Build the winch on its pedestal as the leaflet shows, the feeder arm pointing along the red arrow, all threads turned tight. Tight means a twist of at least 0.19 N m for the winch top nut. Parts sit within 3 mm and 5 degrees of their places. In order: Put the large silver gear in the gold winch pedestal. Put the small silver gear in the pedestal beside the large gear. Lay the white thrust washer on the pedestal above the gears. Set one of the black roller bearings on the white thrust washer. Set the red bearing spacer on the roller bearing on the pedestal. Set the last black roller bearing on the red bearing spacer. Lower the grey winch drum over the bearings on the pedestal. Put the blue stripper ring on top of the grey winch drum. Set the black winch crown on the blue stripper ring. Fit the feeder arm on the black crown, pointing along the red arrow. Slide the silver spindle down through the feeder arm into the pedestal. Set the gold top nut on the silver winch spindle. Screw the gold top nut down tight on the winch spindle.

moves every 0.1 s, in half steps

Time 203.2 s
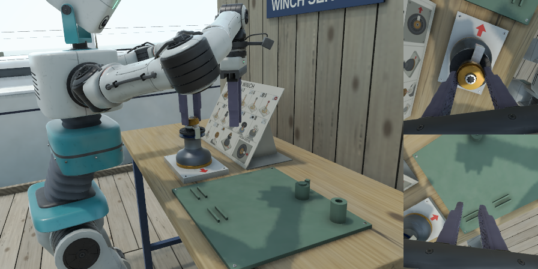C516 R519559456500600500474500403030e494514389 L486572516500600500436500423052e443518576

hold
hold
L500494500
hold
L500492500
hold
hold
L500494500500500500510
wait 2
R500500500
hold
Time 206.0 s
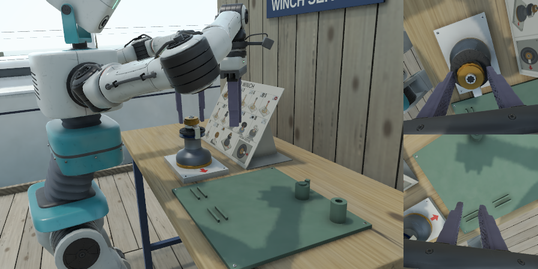C516 R519559456500600500474500403030e494514389 L486571516500600500595500531062e441510576

L500500500500396500500
L500498500500396500500
L500500500498396501500e493478500
L500500500498396501500
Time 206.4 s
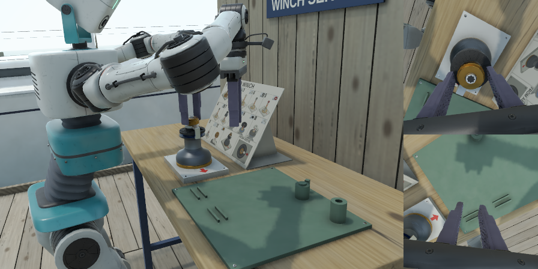C516 R519559456500600500474500403030e494514389 L486571516500600500546500589062e440506576

L500498500500396500500
L499500498500396500500
L499500498500396500500
L500500500500396500500
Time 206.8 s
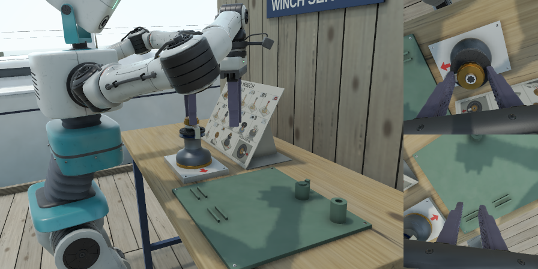C516 R519559456500600500474500403030e494514389 L486571516500600500469500595062e439502575

L500500500500396500500
L500500500501396502500
L500500500501396502500
L500500500500418500500
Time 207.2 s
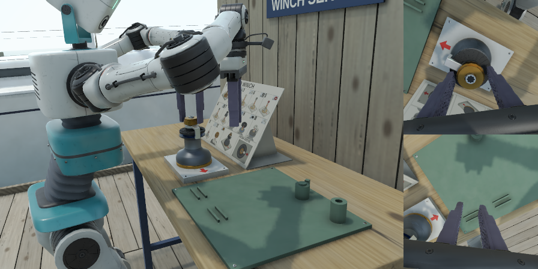C516 R519559456500600500474500403030e494514389 L486571516500600500411500546062e438498573

L501500502500460500500
hold
L500500500500500500500
hold
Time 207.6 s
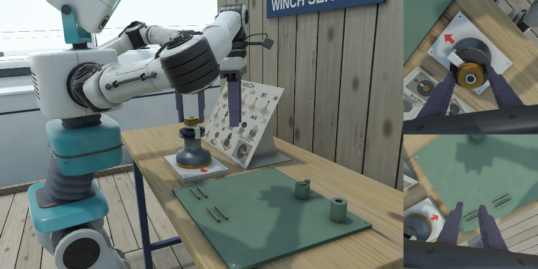C516 R519559456500600500474500403030e494514389 L486571516500600500404500529062e438497573

hold
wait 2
L500502500
L500504500
hold
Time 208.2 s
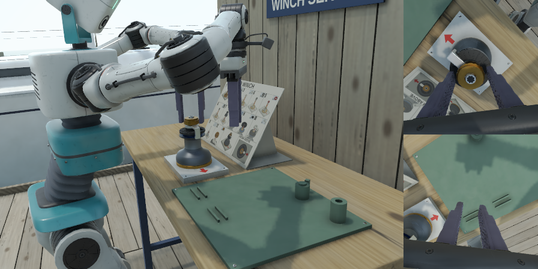C516 R519559456500600500474500403030e494514389 L486572516500600500404500529062e438497573

hold
hold
L500500500500500500481
hold
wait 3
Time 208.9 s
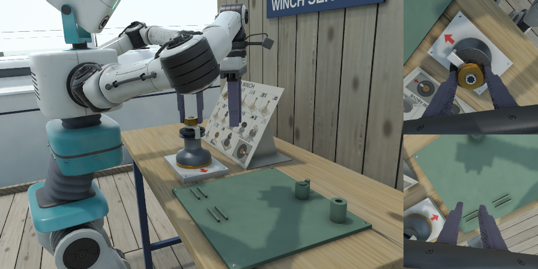C516 R519559456500600500474500403030e494514389 L486572516500600500404500529052e438497573

hold
L498500501500524500500
L498500501500564500500
L498500501500594500500
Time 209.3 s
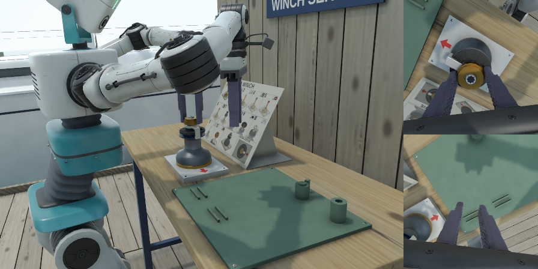C516 R519559456500600500474500403030e494514389 L486572516500600500418500557052e438498574

L498500501500604500500
L498500501500604500500
L498500501500604500500
L498500501500606500500
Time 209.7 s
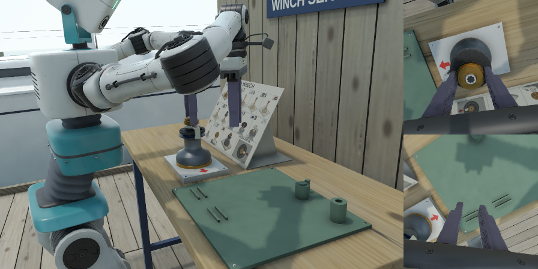C516 R519559456500600500474500403030e494514389 L486572516500600500483500598052e439503575

L498500501500606500500
L498500501500604500500
L498500501500604500500
L498500501500604500500
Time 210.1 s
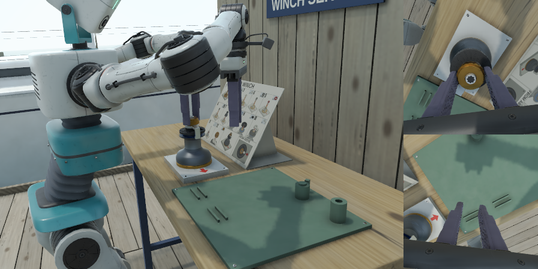C516 R519559456500600500474500403030e494514389 L486572516500600500557500582052e440507575

L498500501500606500500
L498500501500606500500
L498500501500604500500
L498500501500604500500
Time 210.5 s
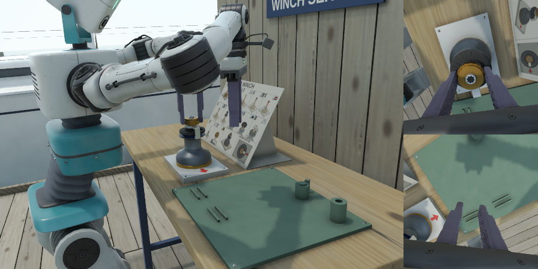C516 R519559456500600500474500403030e494514389 L486572516500600500598500518052e441511576

L498500501500604500500
L498500501500606500500
L498500501500606500500
L498500501500604500500
